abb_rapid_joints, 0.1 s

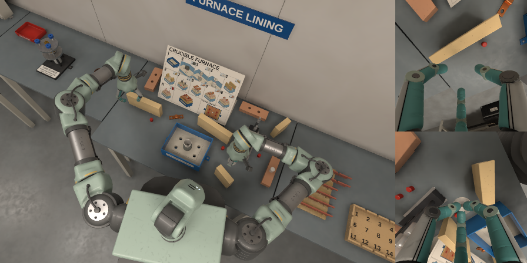R joints 77 45 -82 126 -136 116 126, 395 -186 902, -1 0 -100, -9 100 0, 7, tips 0 -10 147, 11 7 146, -11 6 146. L joints 102 40 -114 66 -103 93 -110, 604 357 941, 0 0 -100, -25 -97 0, 60, tips 0 38 146, 33 -19 146, -33 -19 146. Torso joints 357. Base. Camera -28 -37 1953, 45 3 -89, 19 -98 6
T_ROB_R: MoveAbsJ [77.4,44.9,-82.1,125.9,-136.3,115.9,126.0], vmax, fine, tool0;
T_ROB_R: g_MoveTo 7.3;
T_ROB_R: Set_thumb [0.0,-9.6,146.5];
T_ROB_R: Set_index [11.1,6.7,146.3];
T_ROB_R: Set_middle [-10.8,6.4,146.1];
T_ROB_L: MoveAbsJ [101.5,40.4,-114.3,65.7,-102.9,93.4,-110.5], vmax, fine, tool0;
T_ROB_L: g_MoveTo 59.9;
T_ROB_L: Set_thumb [0.0,37.9,146.4];
T_ROB_L: Set_index [33.1,-18.9,146.2];
T_ROB_L: Set_middle [-32.9,-18.7,146.2];
Set_torso [356.8];
Set_base [0.0,0.0,0.0];

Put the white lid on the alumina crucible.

T_ROB_R: MoveAbsJ [79.5,32.6,-82.7,119.5,-136.6,117.9,127.3], vmax, fine, tool0;
T_ROB_R: g_MoveTo 0.0;
T_ROB_R: Set_thumb [0.0,-1.6,142.6];
T_ROB_R: Set_index [1.1,0.7,140.3];
T_ROB_R: Set_middle [-0.8,0.4,140.1];
T_ROB_L: MoveAbsJ [101.6,40.5,-114.3,65.9,-102.9,93.4,-110.4], vmax, fine, tool0;
T_ROB_L: g_MoveTo 59.7;
T_ROB_L: Set_thumb [0.0,37.2,146.3];
T_ROB_L: Set_index [33.2,-18.9,146.2];
T_ROB_L: Set_middle [-33.0,-18.8,146.1];
Set_base [0.0,-0.1,0.0];
